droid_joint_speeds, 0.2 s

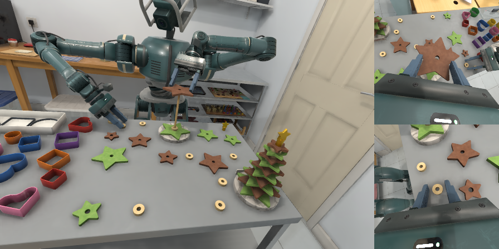R joints 107 77 -121 122 -56 43 -58, 381 -194 823, 11 70 -70, 99 -16 0, 40. L joints 121 37 -92 131 -104 69 74, 408 27 1007, 62 -34 -70, -48 -88 0, 68. Torso joints 255. Base. Camera 1021 -86 1205, -84 22 -50, 17 98 15

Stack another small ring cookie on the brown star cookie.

[-0.01, -0.04, -0.03, 0.00, -0.08, -0.02, 0.06, 0.67, -0.11, -0.01, -0.08, 0.10, -0.21, -0.02, 0.13, 0.40, 0.000, 0.000, 0.000, 0.00]
